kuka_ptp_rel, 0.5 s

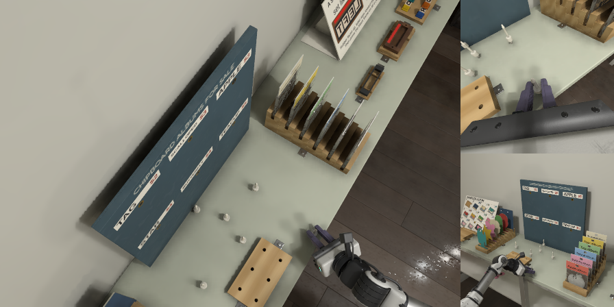R joints 105 40 -109 123 5 -62 -138, 727 -170 28, 77 -23 -60, -28 -96 1, 17. Torso joints 685. Base. Camera 736 147 1162, 26 -27 -93, -73 -68 0

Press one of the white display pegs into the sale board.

PTP_REL {A1 -2.25, A2 1.31, A3 3.90, A4 3.04, A5 2.83, A6 -4.12, A7 -0.43}
GRIP(0.2)
